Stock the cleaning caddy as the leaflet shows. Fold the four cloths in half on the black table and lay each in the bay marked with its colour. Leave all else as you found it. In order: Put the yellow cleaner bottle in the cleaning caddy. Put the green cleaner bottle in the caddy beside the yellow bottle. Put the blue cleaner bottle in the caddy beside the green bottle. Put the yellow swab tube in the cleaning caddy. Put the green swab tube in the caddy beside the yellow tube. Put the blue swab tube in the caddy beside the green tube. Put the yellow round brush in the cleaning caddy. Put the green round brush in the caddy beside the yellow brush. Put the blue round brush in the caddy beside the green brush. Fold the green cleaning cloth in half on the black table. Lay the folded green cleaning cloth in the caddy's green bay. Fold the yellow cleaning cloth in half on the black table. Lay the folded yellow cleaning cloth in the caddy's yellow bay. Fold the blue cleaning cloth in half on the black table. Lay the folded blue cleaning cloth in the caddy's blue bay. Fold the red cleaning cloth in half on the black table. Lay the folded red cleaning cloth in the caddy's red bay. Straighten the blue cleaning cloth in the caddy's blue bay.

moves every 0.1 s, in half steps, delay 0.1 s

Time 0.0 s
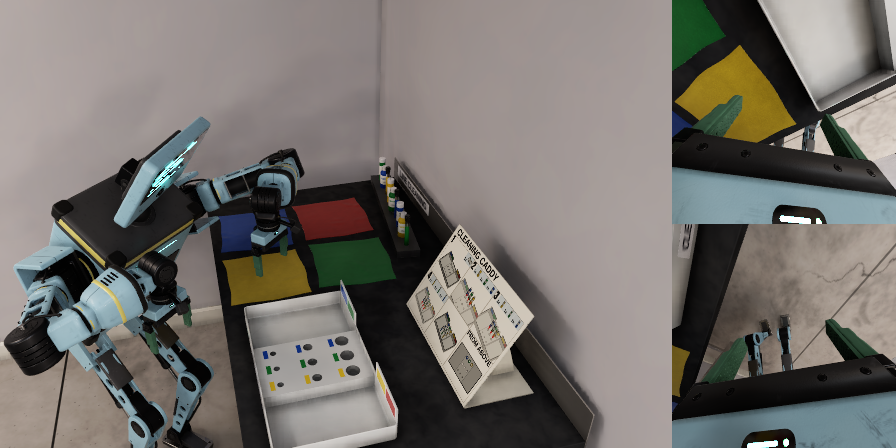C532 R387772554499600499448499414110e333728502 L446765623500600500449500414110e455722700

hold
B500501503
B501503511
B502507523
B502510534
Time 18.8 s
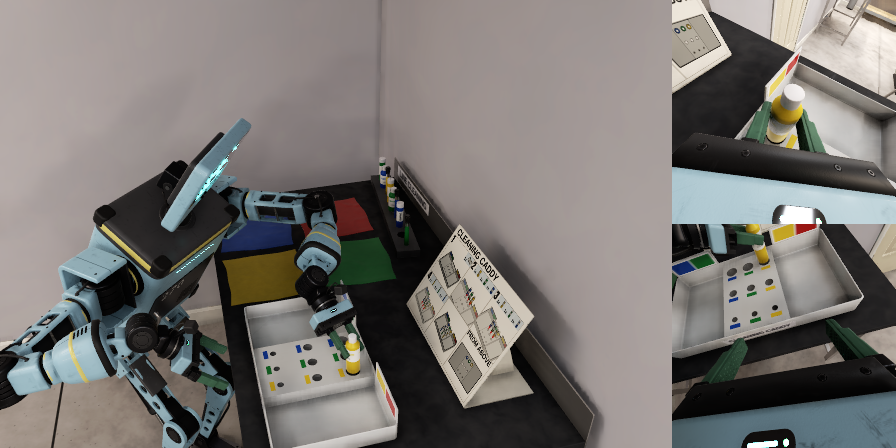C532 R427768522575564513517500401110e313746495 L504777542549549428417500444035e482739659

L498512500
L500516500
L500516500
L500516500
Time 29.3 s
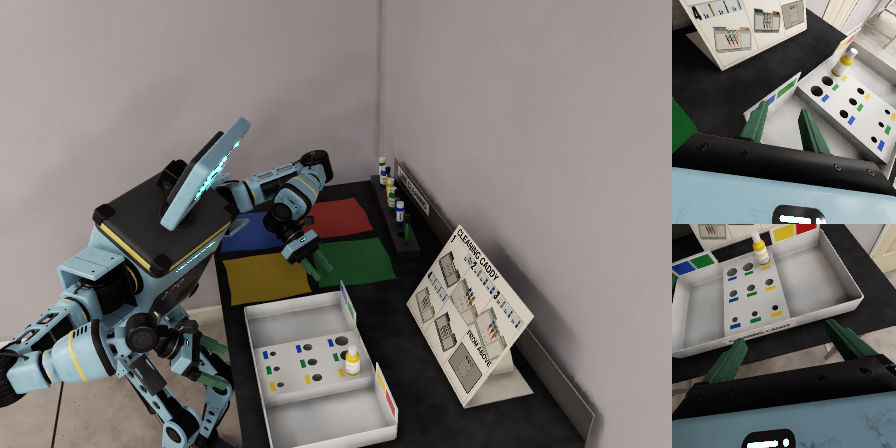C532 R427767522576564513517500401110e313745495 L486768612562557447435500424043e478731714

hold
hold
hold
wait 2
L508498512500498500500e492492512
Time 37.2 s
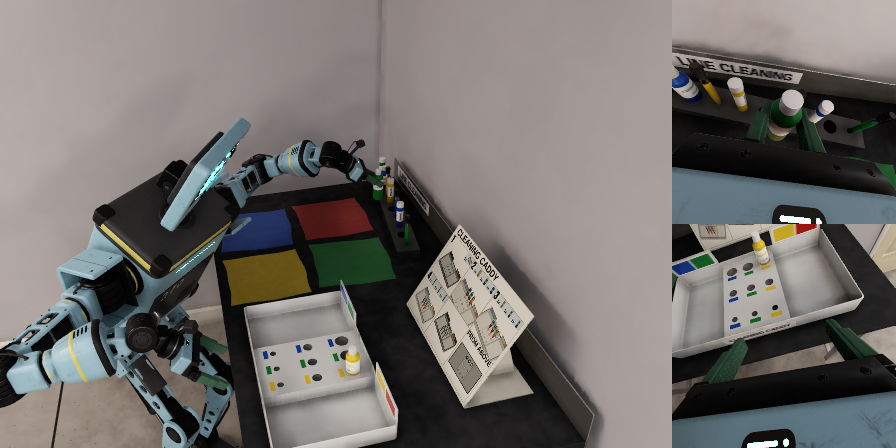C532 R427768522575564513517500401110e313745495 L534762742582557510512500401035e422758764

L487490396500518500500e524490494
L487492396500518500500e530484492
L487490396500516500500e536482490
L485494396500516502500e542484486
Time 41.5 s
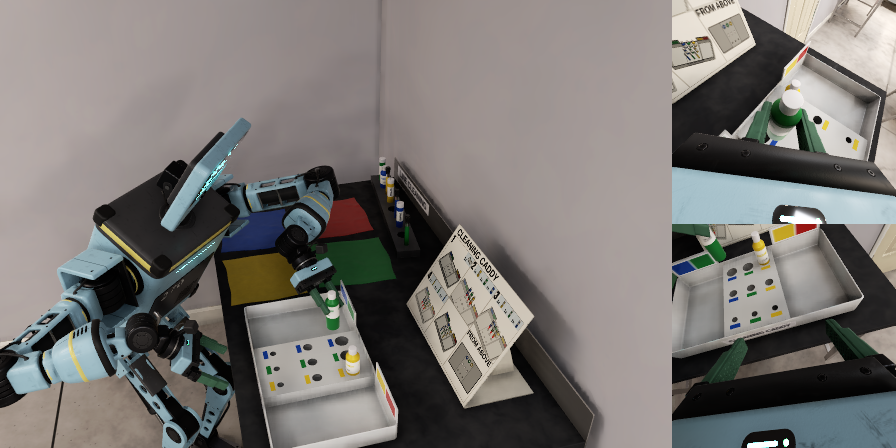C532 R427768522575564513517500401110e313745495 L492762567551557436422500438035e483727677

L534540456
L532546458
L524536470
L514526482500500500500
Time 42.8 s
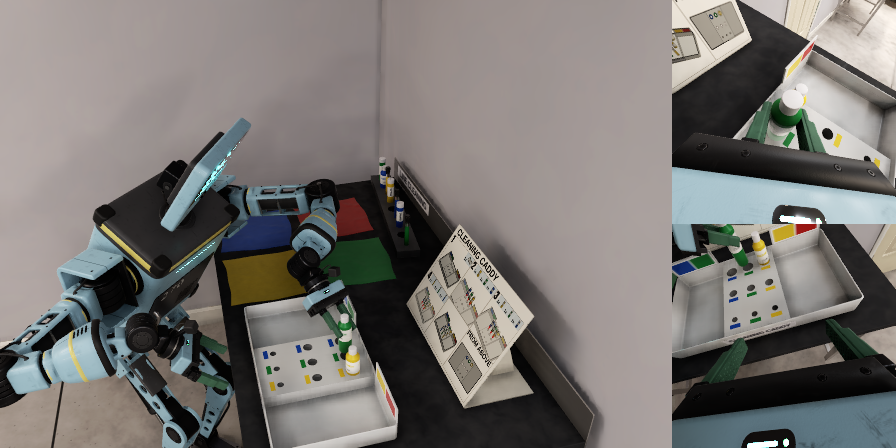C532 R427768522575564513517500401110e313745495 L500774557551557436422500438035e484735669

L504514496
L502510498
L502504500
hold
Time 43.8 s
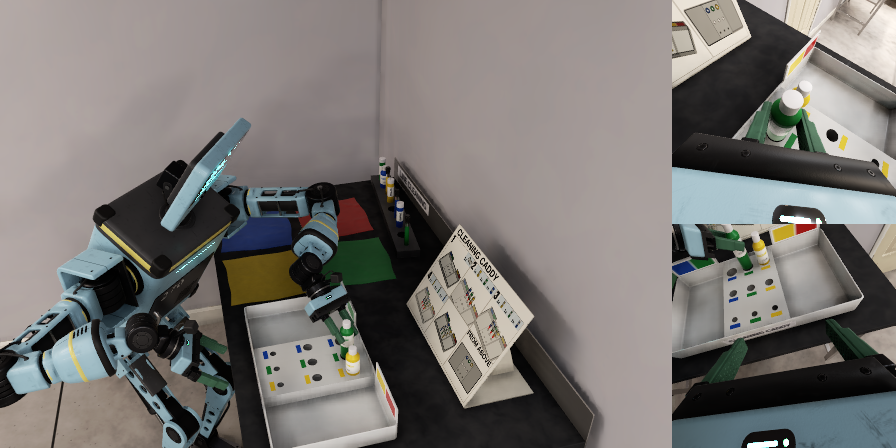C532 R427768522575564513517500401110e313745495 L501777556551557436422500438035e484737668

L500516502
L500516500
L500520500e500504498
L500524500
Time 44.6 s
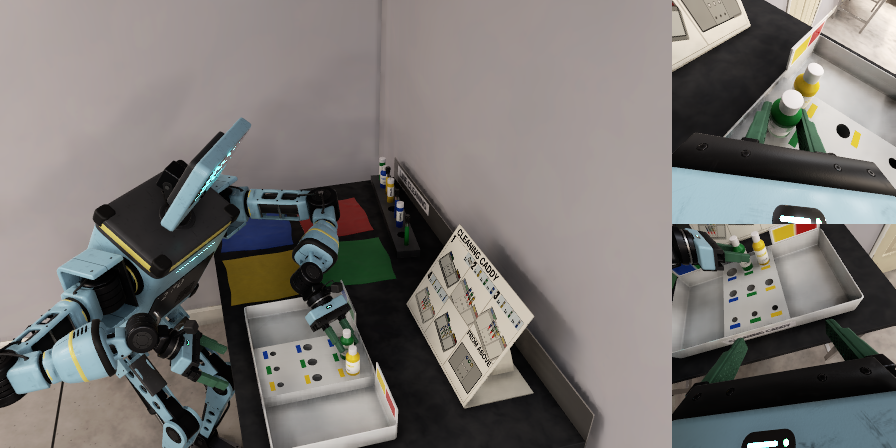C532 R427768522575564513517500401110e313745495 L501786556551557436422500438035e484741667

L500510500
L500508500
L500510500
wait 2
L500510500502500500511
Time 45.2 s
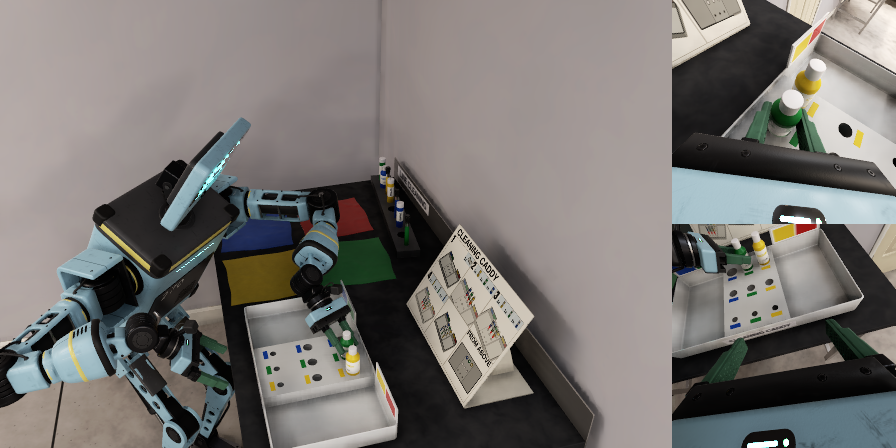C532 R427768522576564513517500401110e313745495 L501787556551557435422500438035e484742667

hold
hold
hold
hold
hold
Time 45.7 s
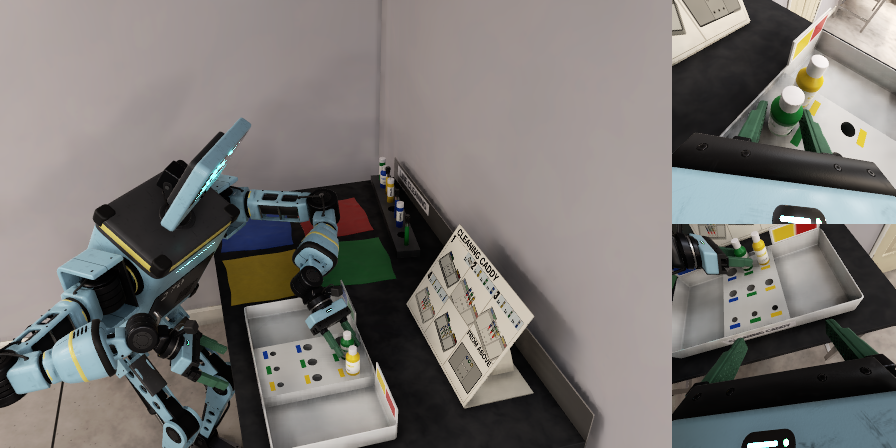C532 R427768522575564513517500401110e313745495 L501788556551557436422500438046e484743667

hold
L498496502
L494490506
L490482512
L488474518
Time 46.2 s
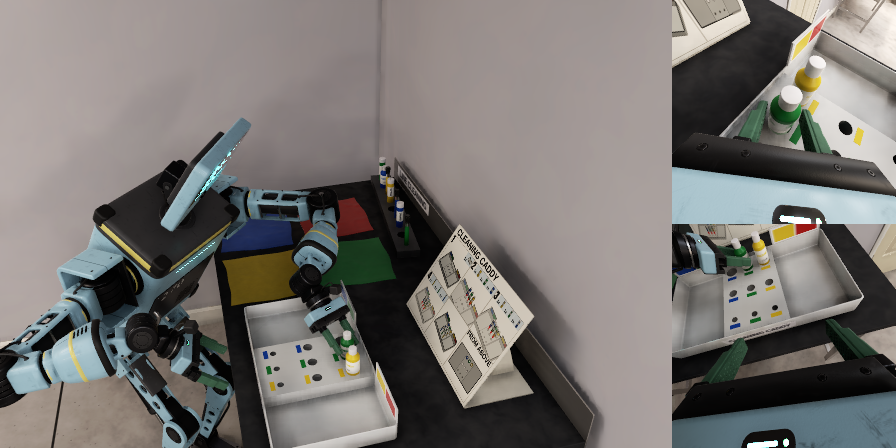C532 R427768522575564513517500401110e313745495 L500786557551557436422500438046e484742668

L484464522
L478456526
L474446532
L474438538
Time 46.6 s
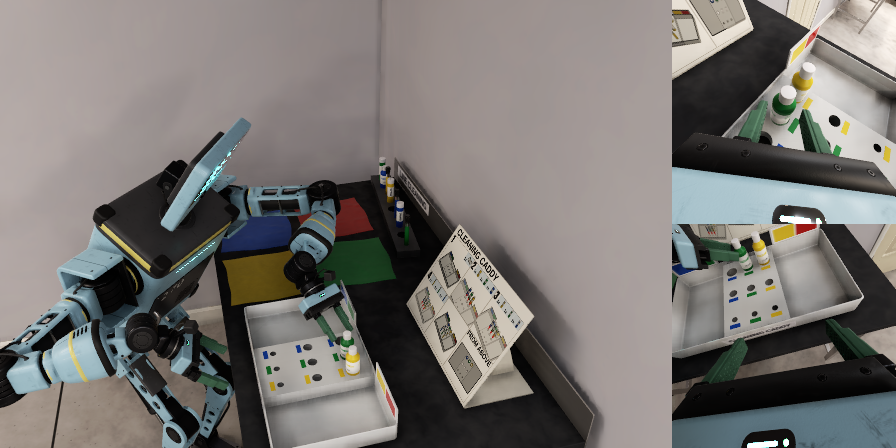C532 R427768522576564513517500401110e313745495 L496778562551557436422500438046e485737672

L480442548500498500500
L490452558500496500500
L504468574500494500500e496476566
L517482588500492502500
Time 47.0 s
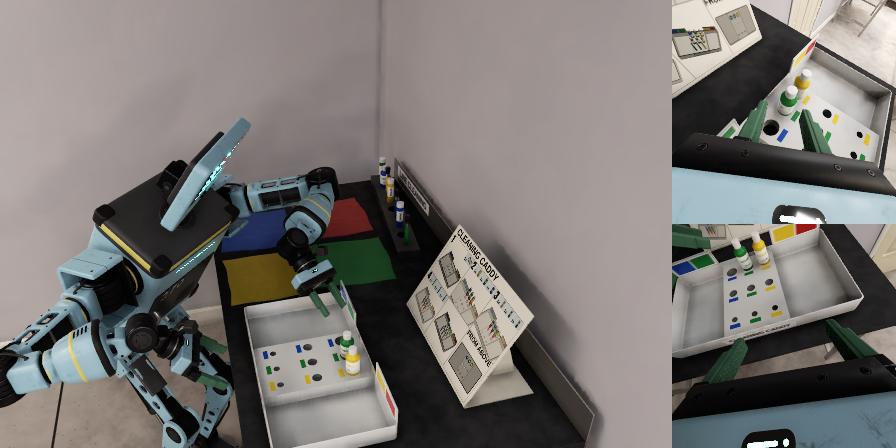C532 R427768522576564513517500401110e313745495 L492766574553557437423500436046e484730682

L523490594500490502500
L525494596500488500500
L529494596500486500500
L533496596500484500500
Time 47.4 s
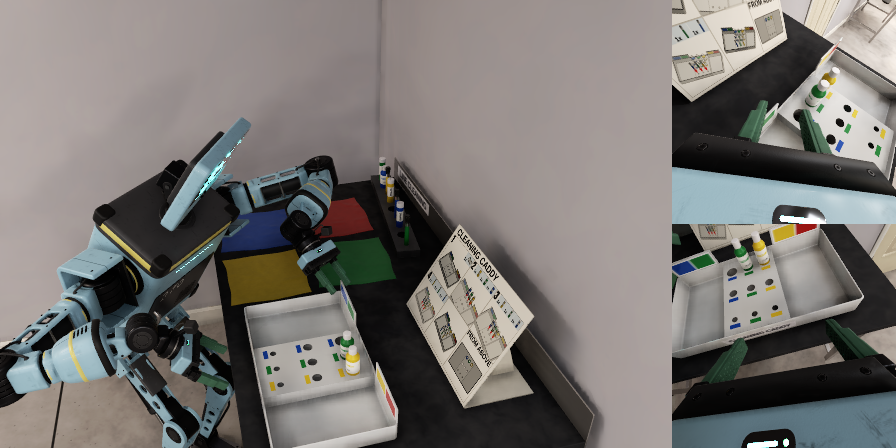C532 R427768522576564513517500401110e313745495 L497764595557557441428500430046e482730701

L537498596500480500500e474506578
L539500596502478500500e472508574
L539502596502478500500e468510570
L541502596500476500500
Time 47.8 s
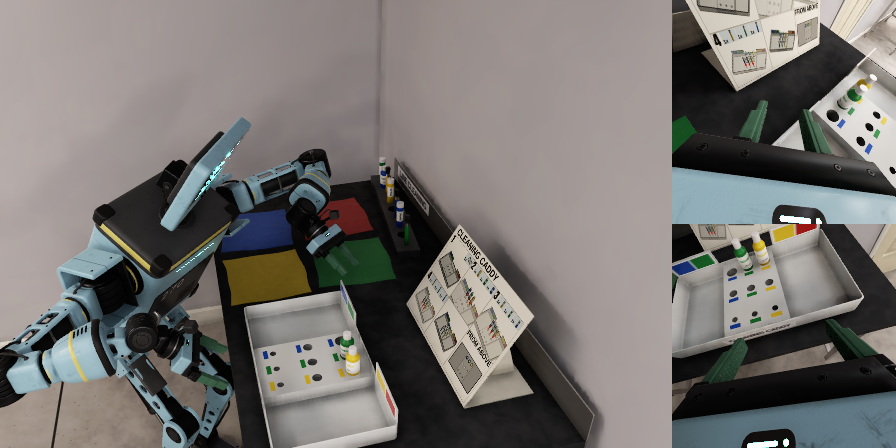C532 R427767522576564513517500401110e312745495 L505763616565557451440500420046e477732719

L539500596500476500500
L539498596500478500500
L539502596500478500500
L539502596500476500500
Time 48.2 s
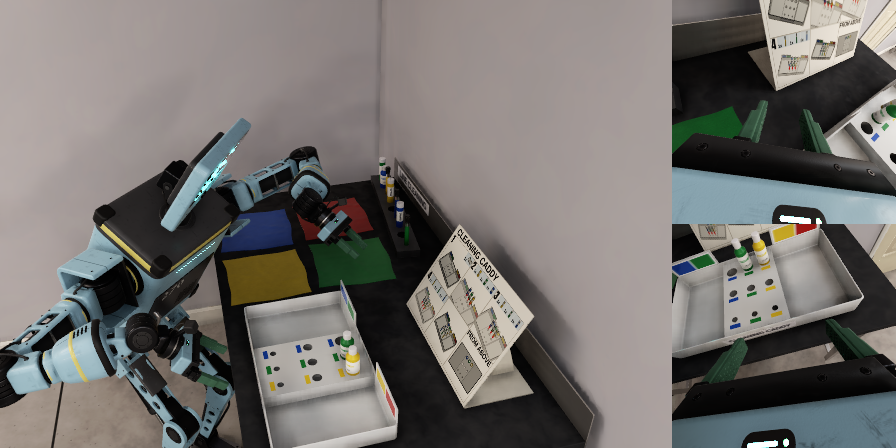C532 R427767522576564513517500401110e313745495 L513763638573557462454500411046e468736734

L535502596500478500500
L531502596502480500500
L521504598502482502500
L513506600500484502500
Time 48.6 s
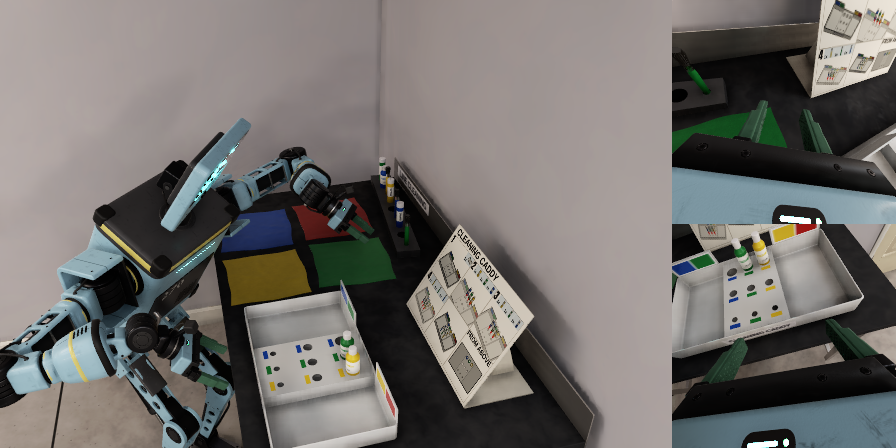C532 R427768522576564513517500401110e313745495 L520764659578557475469500405046e458742746

L505508600500486500500
L501508600500488500500
L499508600500490500500e422534542
L499508602500488500500e424538534
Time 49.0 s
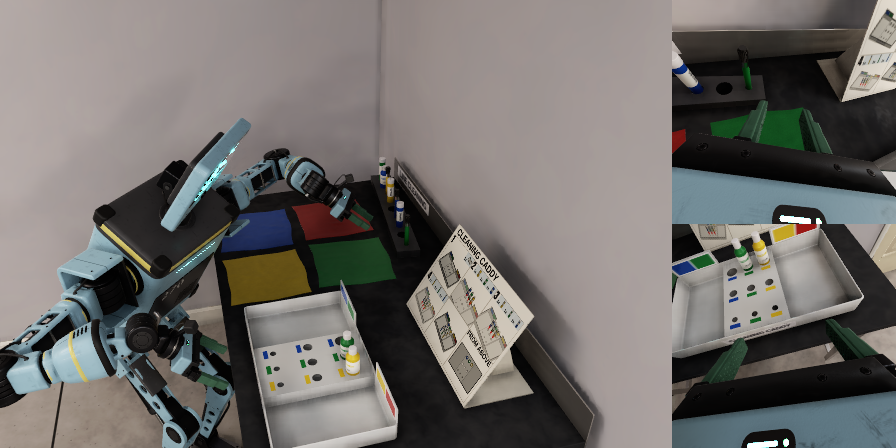C532 R427768522576564513517500401110e313745495 L521765681580558482479500402046e443748757

L499510600500488500500e428538528
L501510600500490500500
L501510600500490500500
L499508600500488500500
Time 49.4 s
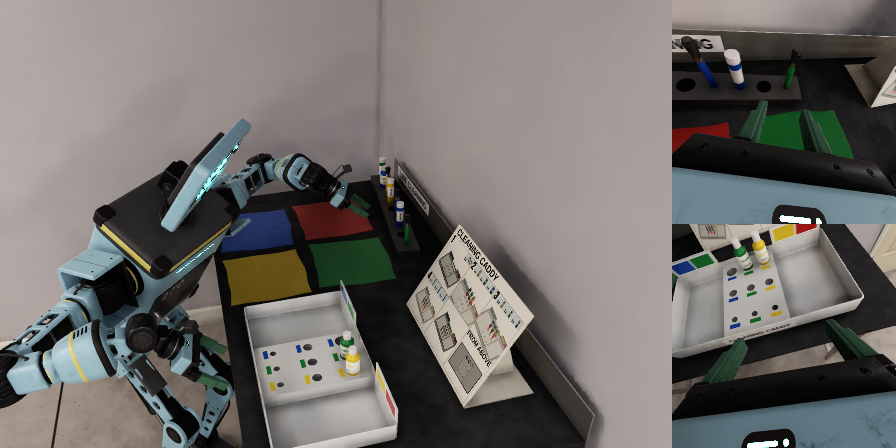C532 R427768522575564513517500401110e313745495 L521767704581557489487500401046e426756763

L499508600500488500500e442526508
L499508602500488500500e444526506
L499510602500488500500e450514504
L499510600502490500500e456514502
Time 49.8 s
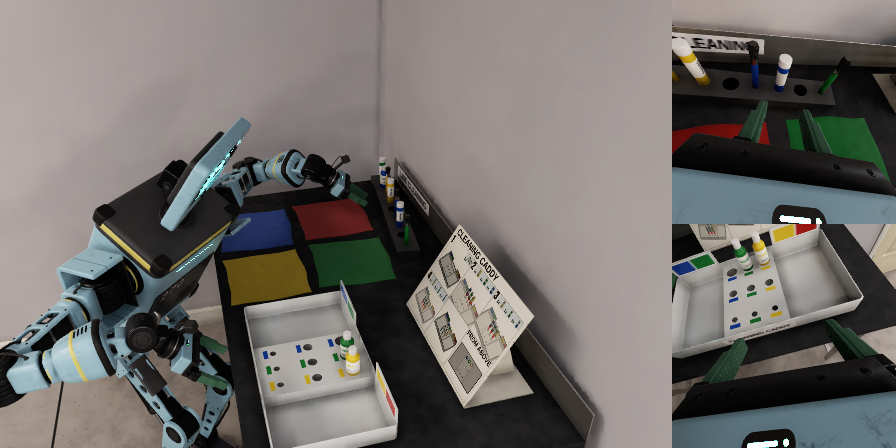C532 R427768522576564513517500401110e313745495 L520769726582557496496499400046e412761765

L499508600500490500500e464512500
L499508600500488500500e468508500
L499508600500488500500e472506500
L499508600500488500500e478504500
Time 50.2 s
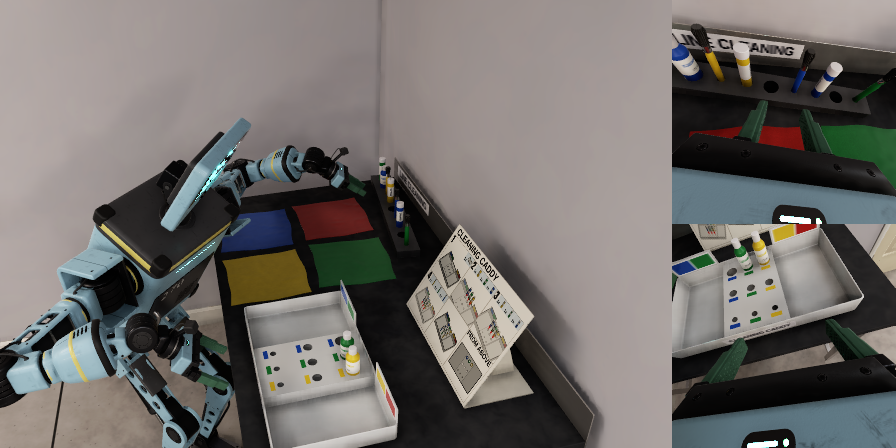C532 R427768522575564513517500401110e313745495 L520771748582557503504500400046e404763766

L499510602500488500500e486508498
L499508600500490500500e492506498
L499508600500490500500e494500500
L497508594500488500500e496500500
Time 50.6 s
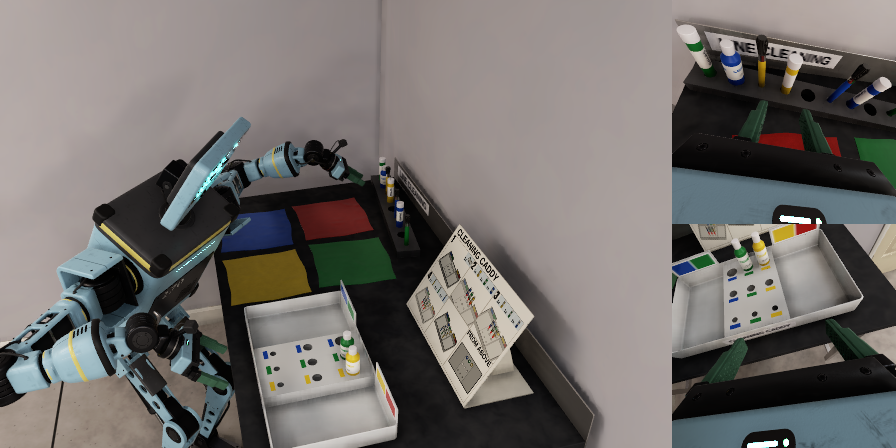C532 R427767522576564513517500401110e312745495 L519773771581558509511499401046e400764765

L498504556
L500502518
hold
hold
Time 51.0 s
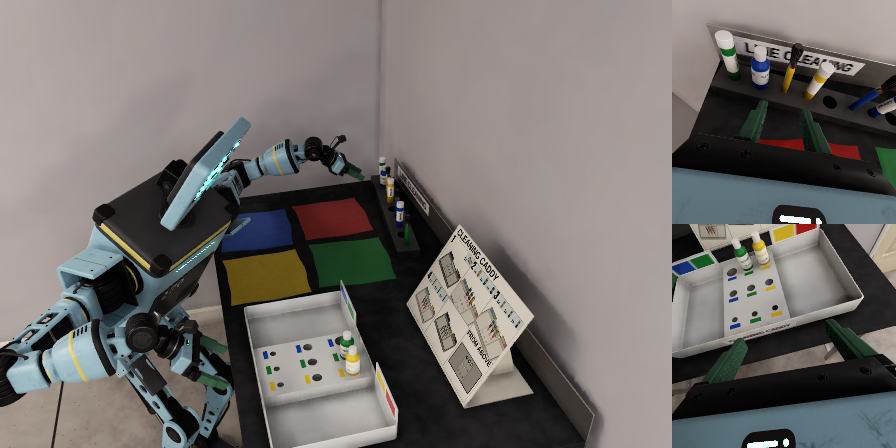C532 R427768522575564513517500401110e312745495 L519774781581557512516499401046e400764765

hold
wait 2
L498500498
hold
hold
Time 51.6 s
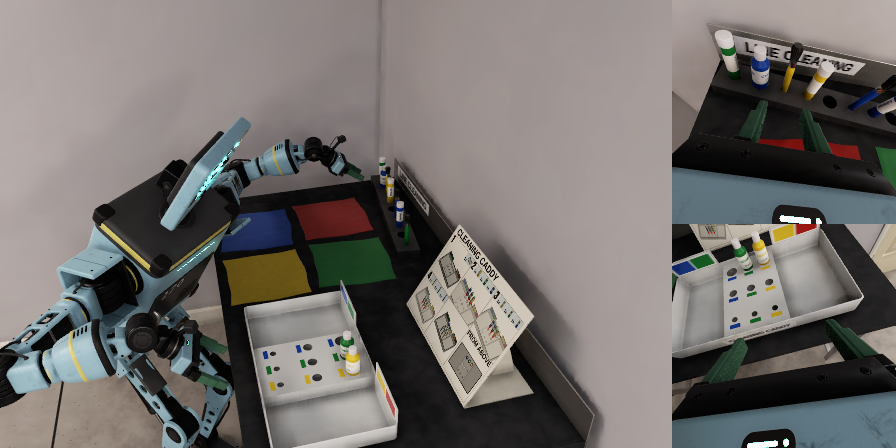C532 R427768522575564513517500401110e312745495 L519774781581557513516499401046e400764765

hold
L502504522500498500500
L504506546500496500500
L506508554500494500500e496452508
L510510542502494500500e498432510
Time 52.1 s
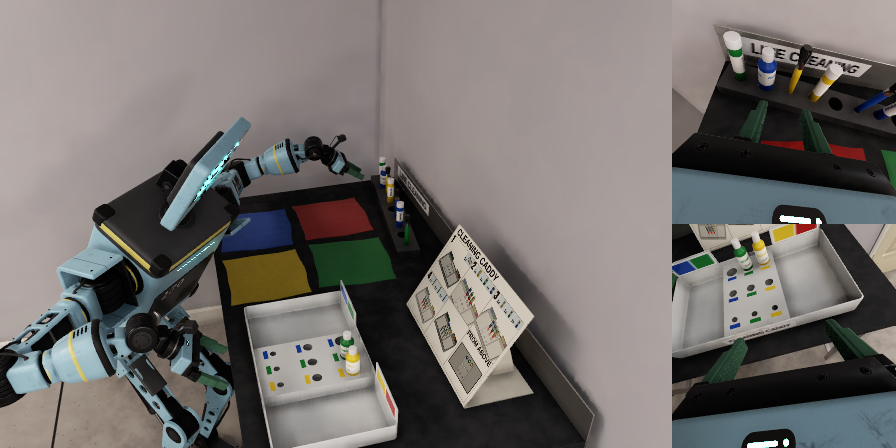C532 R427768522575564513517500401110e312745495 L519774786581557514517500402046e401763765

Re500498500 L514510528e508440506
L518514520e514446502
L520516518500498500500e516434500
L528520514e530456498
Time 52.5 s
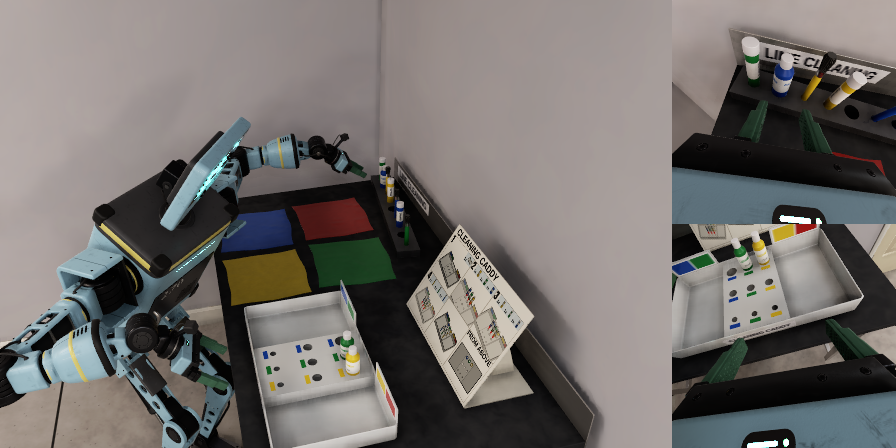C532 R427768522575564513517500401110e313745495 L522777793580558516520500402046e402750767

L526520508500498500500e528492498
hold
hold
hold
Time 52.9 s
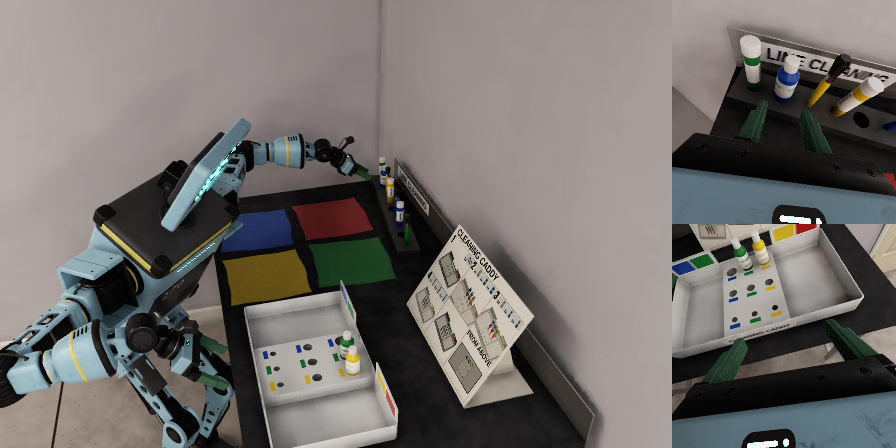C532 R427768522575564513517500401110e313745495 L526781795580558517521500402046e407745767

hold
hold
L508504500500496500500
L516508502500492498500
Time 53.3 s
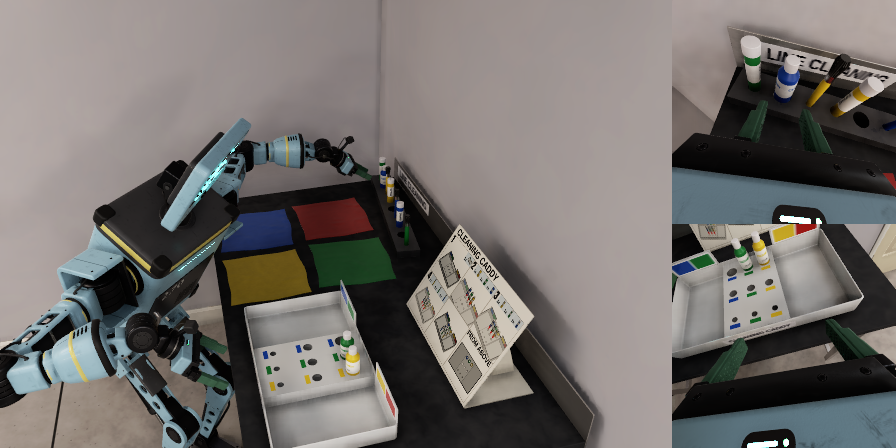C532 R427768522575564513517500401110e313745495 L526781795580558517521500402046e407745767

L526514502500488498500
L530518504500484500500
L528516502500486500500
L520510502502490500500
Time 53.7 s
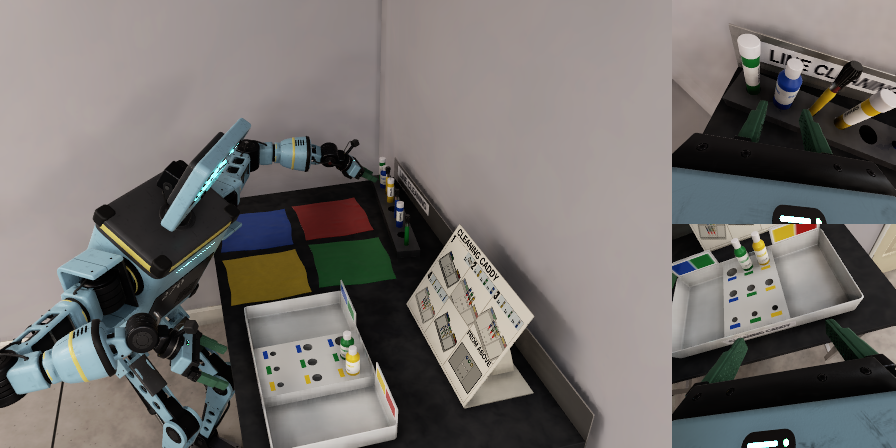C532 R427768522575564513517500401110e313745495 L532784795578557525531500405046e412744766

L510504502
L502500500500498500500
hold
hold
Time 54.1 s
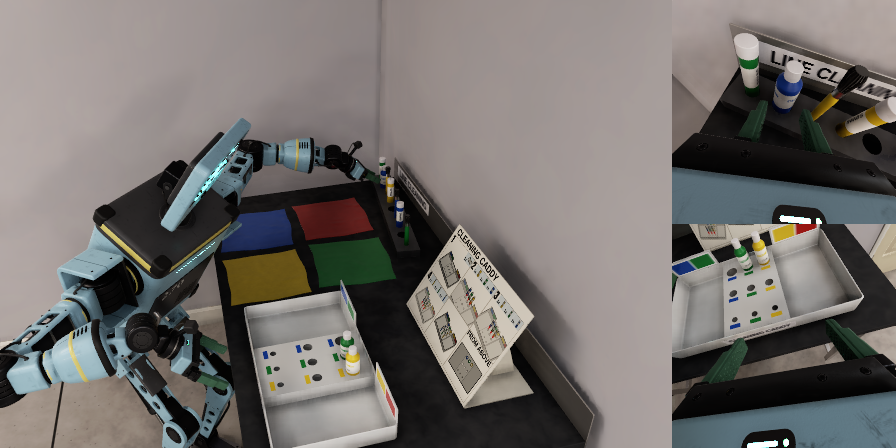C532 R427768522575564513517500401110e313745495 L534785795577557528534500406046e416744766

L506502504
L514502506
L524504506
L530504508
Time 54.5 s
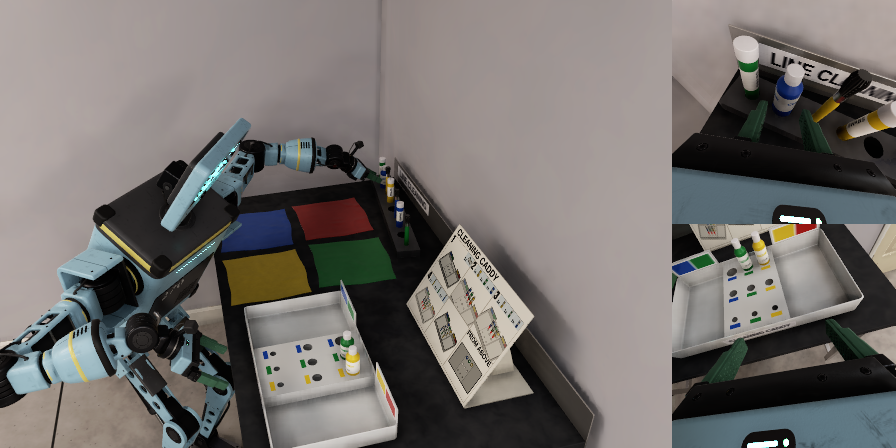C532 R427768522575564513517500401110e313745495 L536786796577557528534500406046e417744766

L534504510
L534502512
L526502510
L516502506
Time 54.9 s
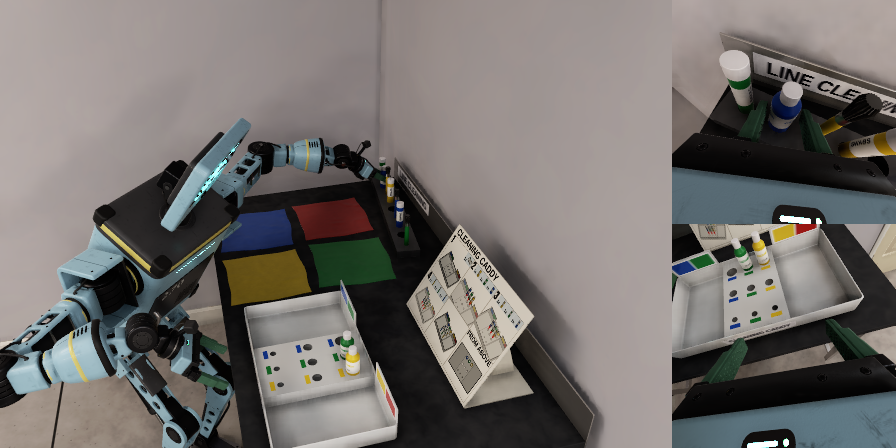C532 R427768522575564513517500401110e313745495 L543786799577557528534500406046e425745764

hold
hold
hold
L500500500500500500460
L502500500500500500460
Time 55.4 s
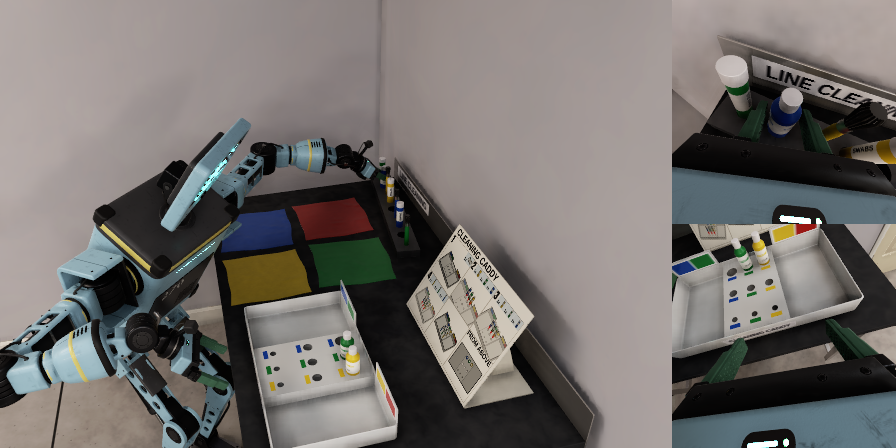C532 R427768522575564513517500401110e313745495 L544787799577557528534500406046e428745763

L502500500500500500464
hold
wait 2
L500496500
L500492500
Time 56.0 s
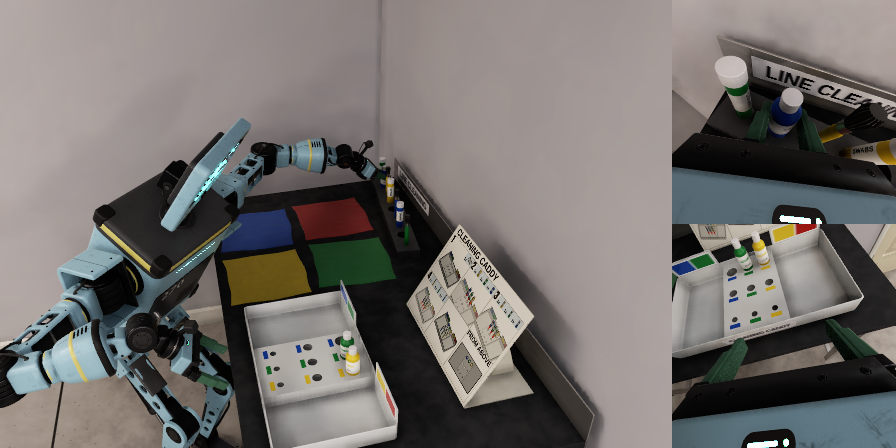C532 R427768522575564513517500401110e313745495 L545787799577557528534500406035e428745763

L498484500
L498478500
L500476500
L500474500
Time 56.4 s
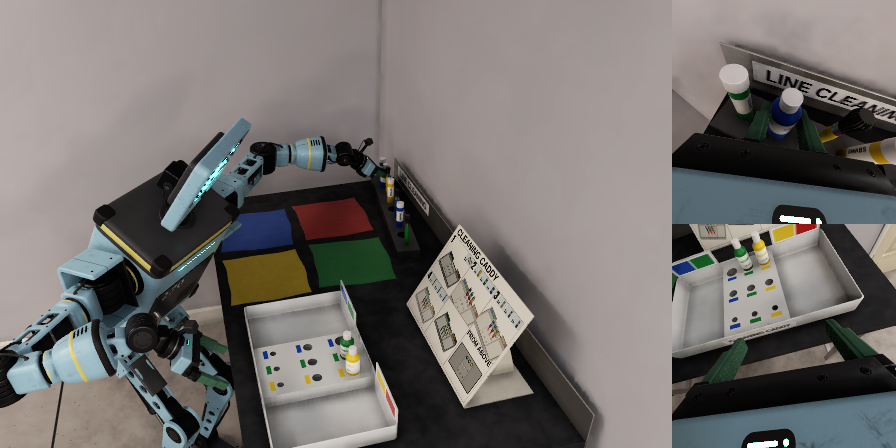C532 R427768522575564513517500401110e313745495 L544783799577557528534500406035e427745763

L500470500e502506502
L498466500
L494460498
L486456494
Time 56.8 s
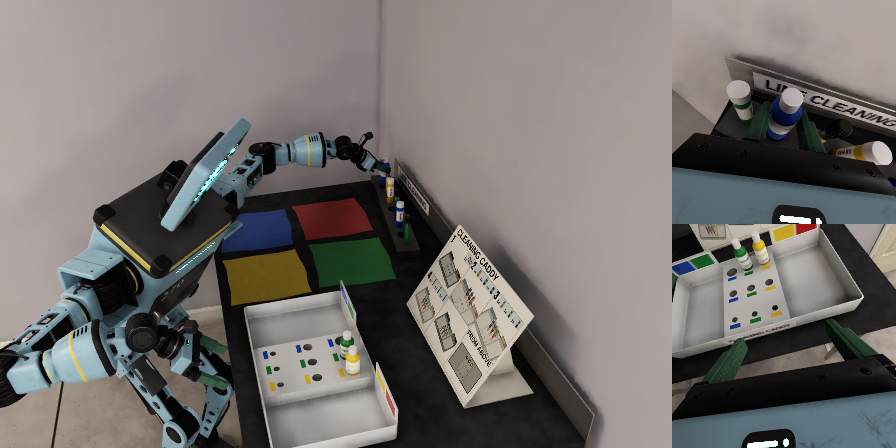C532 R427767522575564513517500401110e313745495 L545777799577557528534500406035e427745763

L466454488
L450456482
L446460468500502500500e440496512
L452468450500506500500e446498510
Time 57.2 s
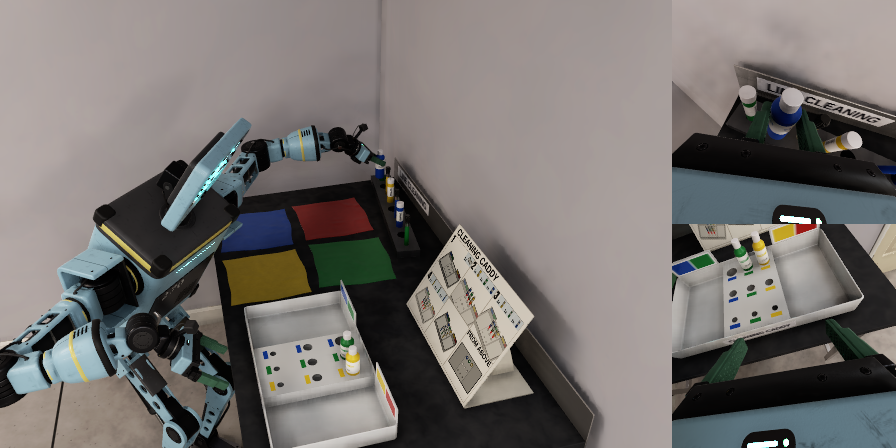C532 R427768522575564513517500401110e313745495 L539768797577557528534500406035e419743765

L468478428498510500500e456496506
L481486410498512500500e472496504
L491492398500514502500e484502502
L495494394500516500500
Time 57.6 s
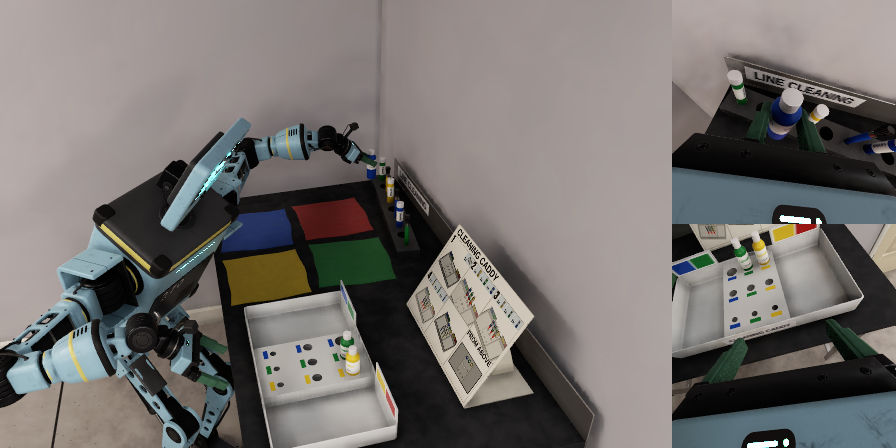C532 R427768522575564513517500401110e313745495 L530762782579557523528500404035e410742767

L497496394500516500500
L495494396500516500500e508498498
L495494394498516500500e514504498
L495492394498516500500e518504498
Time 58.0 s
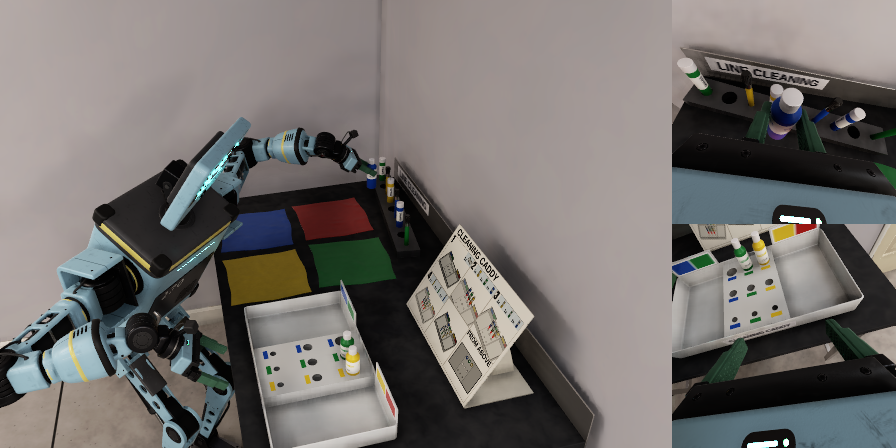C532 R427768522575564513517500401110e313745495 L529761759581557514517500401035e409742767

L495492396500516500500e520500498
L495496396500516500500e528502496
L495494396500516500500
L493492398500516500500
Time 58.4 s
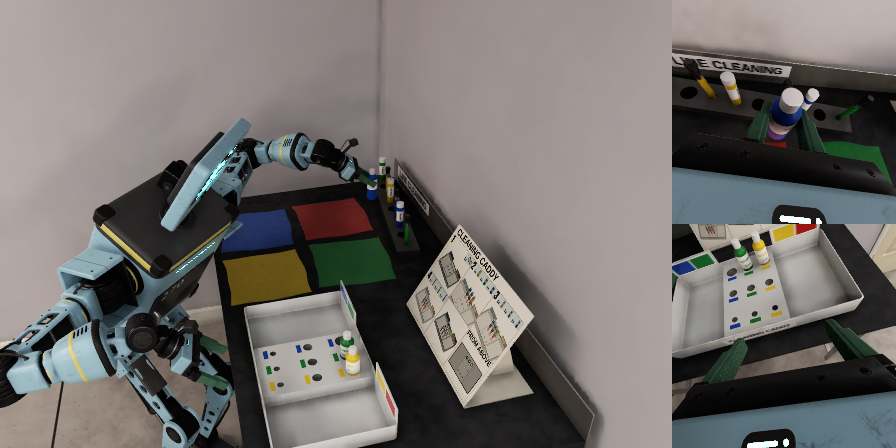C532 R427767522575564513517500401110e313745495 L528759735582557504505500400035e414743766

L493494396500516500500
L495494396500514500500
L495494396500514500500e558506484
L493494396500516500500e562514480
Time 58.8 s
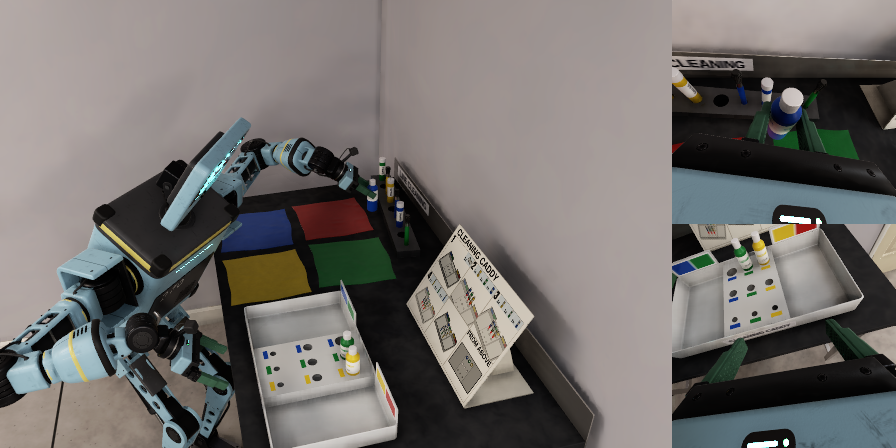C532 R427768522575564513517500401110e313745495 L527758713582557495494500400035e424742764

L493494396500516500500
L493494396500516500500
L493494396500516500500
L493492396500516500500
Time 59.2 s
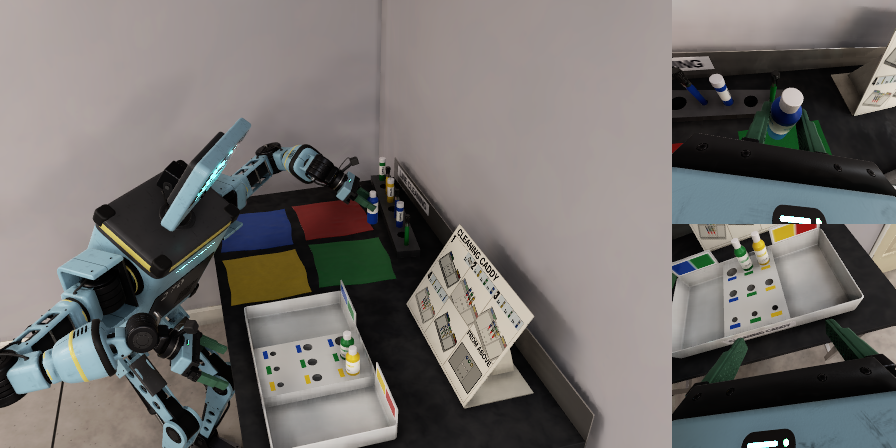C532 R427768522575564513517500401110e313745495 L526756689581557485482500402035e438744759

L491494396498514500500
L487494396498514500500
L477496400500516500500
L467496404500516500500
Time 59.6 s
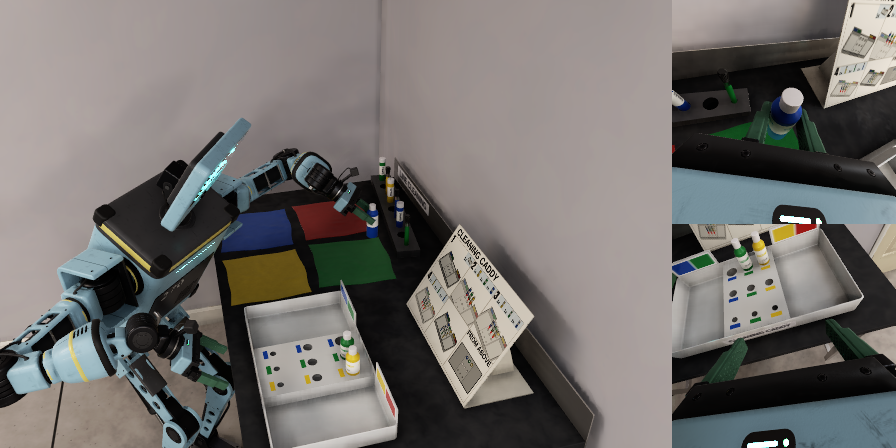C532 R427768522575564513517500401110e313745495 L524755666578557476471500404035e454745749

L457498406500516500500e552500450
L449500408500518500500e546492448
L447498410500518500500
L447498410500516500500
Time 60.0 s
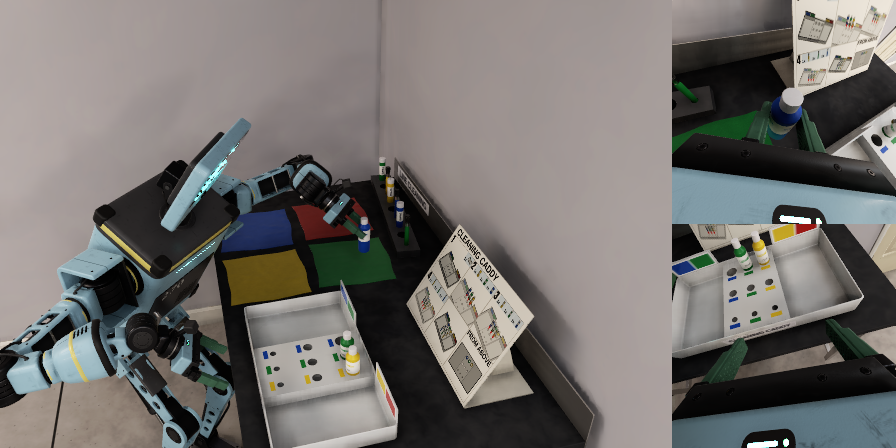C532 R427768522575564513517500401110e313745495 L515755645575557466459500409035e466746738

L447500408500516500500
L447500408500516500500
L447500410500516500500
L447498410498518500500
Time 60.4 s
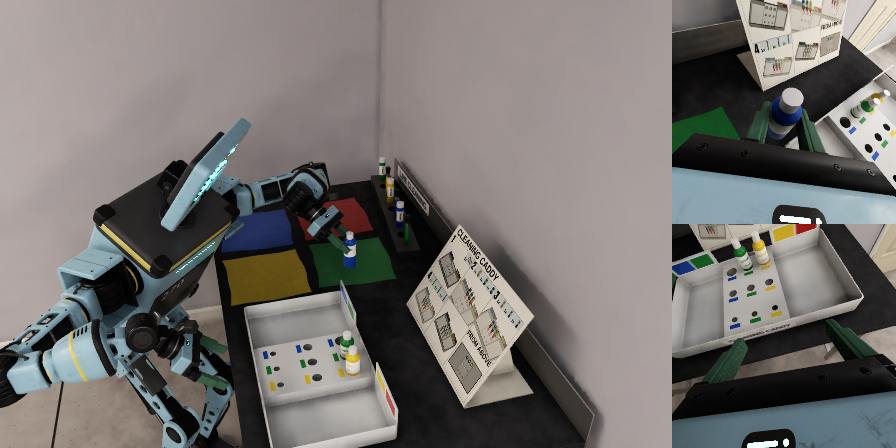C532 R427768522575564513517500401110e313745495 L503755625570558458448500414035e477745722

L447498408498518500500
L452500416500516500500e522490416
L470500448
hold
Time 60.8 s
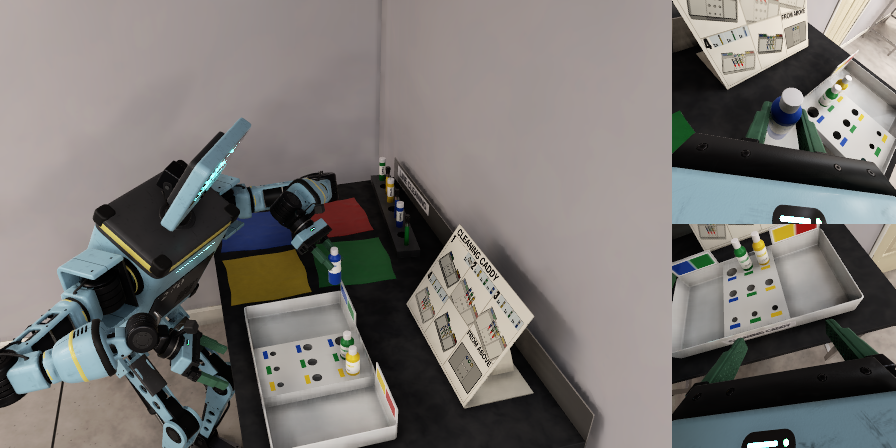C532 R427768522575564513517500401110e313745495 L492755606564557449438500422035e483745703

hold
hold
hold
hold
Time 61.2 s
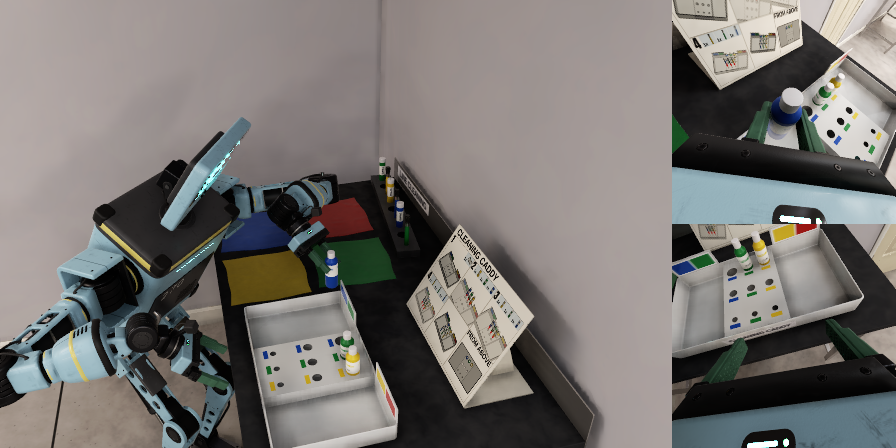C532 R427768522575564513517500401110e313745495 L491755604563557448437500422035e484744701

L478500460500508500500
L458500424500514500500
L461508412500514498500
L482516420500510500500
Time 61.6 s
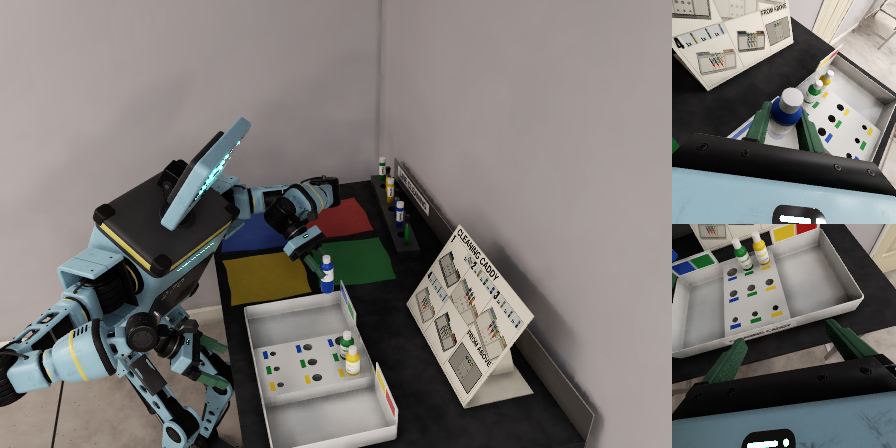C532 R427767523575564513517500401110e313745495 L487755595561558445433500426035e485744693

L510530434500506500500
L534542442
L544548448498502500500
L544548454
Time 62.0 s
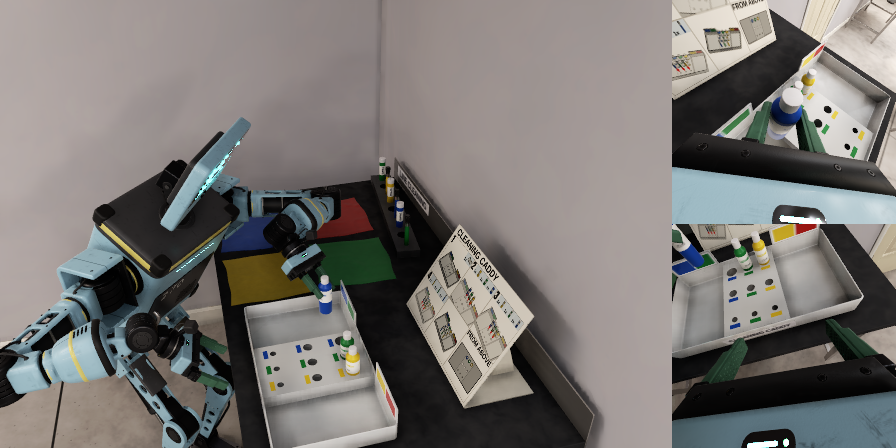C532 R427768522575564513517500401110e313745495 L488761580558558442429500429035e486747681

L536544464
L528538476
L518528486
L508516492
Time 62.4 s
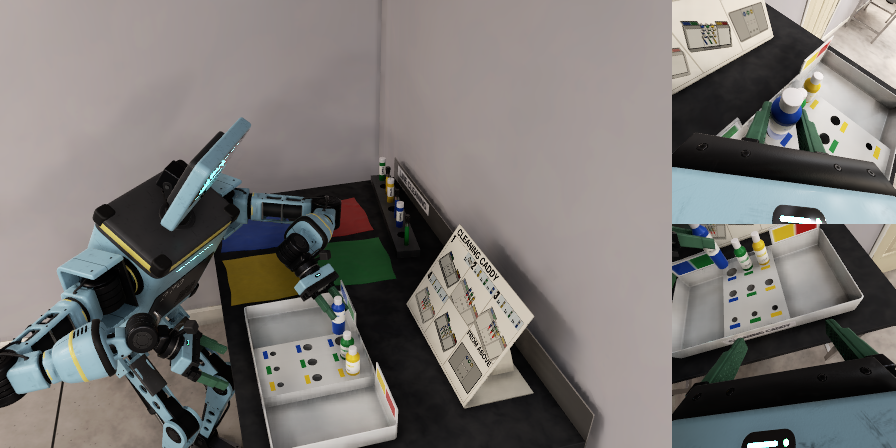C532 R427768522575564513517500401110e313745495 L496771571558557442429499429035e485753677

L502508498
hold
hold
hold
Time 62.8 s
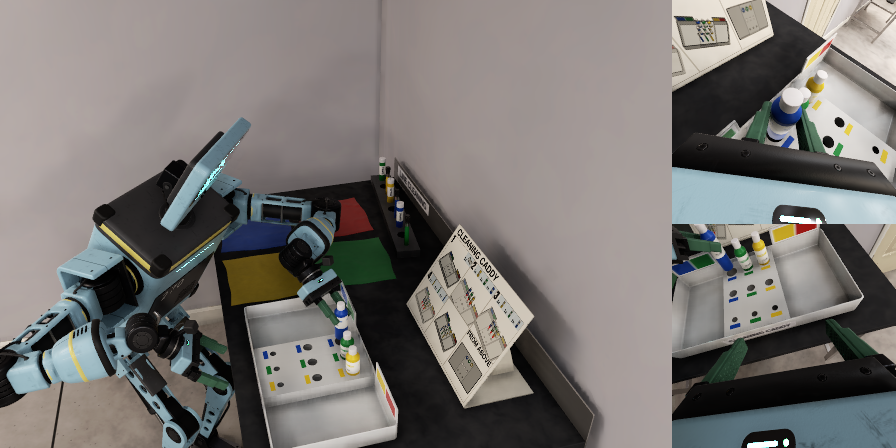C532 R427768522575564513517500401110e313745495 L497773570558557442429499430035e485754677

hold
L500502500
L500506500
L502512500
L502514500
L500512500
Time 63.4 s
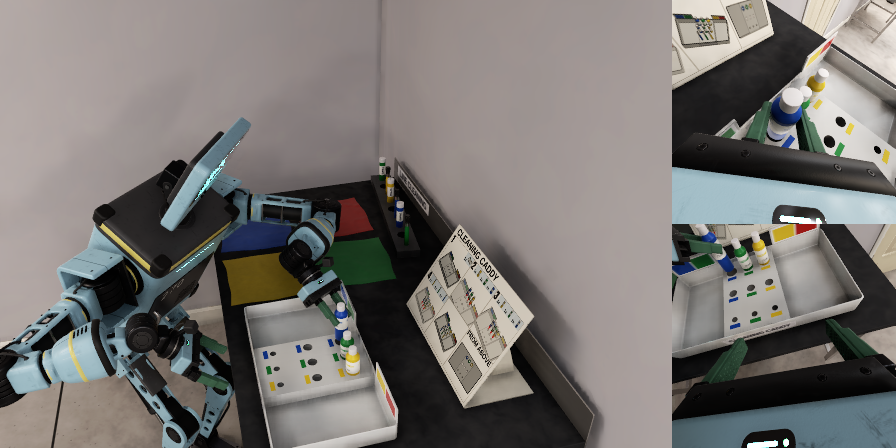C532 R427768522575564513517500401110e313745495 L497774570558557442429499430035e485755677

L500508500
L500504500
hold
hold
